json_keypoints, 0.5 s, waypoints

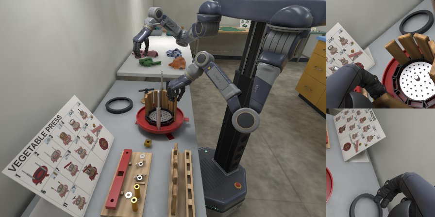R 397 -380 361, 0 0 -100, 97 26 0, 27, tips 15 26 125, 24 68 126, 6 68 125, -10 41 66, -21 39 60. L 352 -50 221, 0 0 -100, -86 50 0, 7, tips 15 -35 124, 24 -57 125, 7 -57 125, -10 -43 56, -22 -41 51. Base. Camera 755 598 666, -38 -74 -55, -89 45 1
{"right": {"points": [396.7, -379.8, 480.9, 374.1, -385.8, 360.8, 419.8, -373.7, 360.9], "thumb": [15.0, 25.6, 124.6], "index": [23.9, 68.1, 125.7], "middle": [6.2, 67.7, 125.3], "ring": [-9.8, 40.5, 65.6], "little": [-21.4, 38.9, 59.8]}, "left": {"points": [352.5, -50.2, 341.0, 340.8, -43.4, 221.1, 364.0, -56.9, 221.0], "thumb": [15.4, -34.8, 123.7], "index": [23.6, -56.6, 125.1], "middle": [6.7, -56.6, 124.9], "ring": [-10.3, -42.6, 55.9], "little": [-21.9, -41.4, 50.8]}, "base": [0.0, 0.0, 0.000]}

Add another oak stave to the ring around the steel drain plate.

{"right": {"points": [396.4, -379.7, 480.9, 373.7, -385.7, 360.9, 419.6, -373.6, 361.0], "thumb": [15.1, 25.8, 124.7], "middle": [6.2, 68.2, 125.2], "ring": [-9.8, 40.5, 65.7], "little": [-20.8, 39.3, 59.1]}, "left": {"points": [322.7, -108.7, 343.3, 313.8, -103.8, 223.3, 331.1, -114.0, 223.3], "thumb": [17.2, -53.3, 116.8], "index": [22.3, -48.1, 121.4], "middle": [5.4, -47.9, 120.6], "ring": [-10.2, -43.5, 55.4], "little": [-21.2, -40.9, 51.5]}, "base": [-0.2, 0.1, 0.000]}
